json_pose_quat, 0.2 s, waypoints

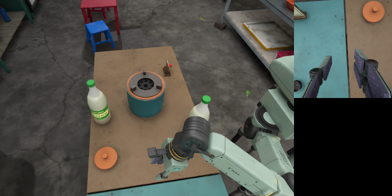R 740 148 279, 33 1 -95, -4 -100 -2, 43. Base. Camera 811 337 919, -9 -62 -78, -99 13 1
{"arm": {"position": [0.740, 0.148, 0.279], "rotation": [0.009, -0.986, 0.024, -0.165], "gripper": 0.043}, "base": [0.000, 0.000, 0.000]}

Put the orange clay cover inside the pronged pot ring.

{"arm": {"position": [0.772, 0.126, 0.251], "rotation": [0.024, -0.985, 0.039, -0.167]}}
